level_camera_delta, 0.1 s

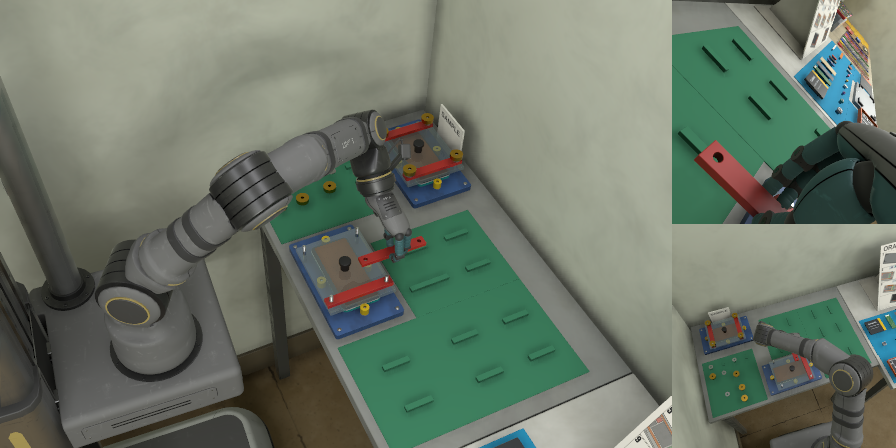R 100 1040 866, 1 100 -1, 41 -2 -91, 13, tips 13 23 105, 19 49 106, 4 49 106. Base. Camera 1923, 0 75 66, 100 0 0

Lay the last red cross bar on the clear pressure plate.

R441501527501501501487t502518495i499489496m500494498
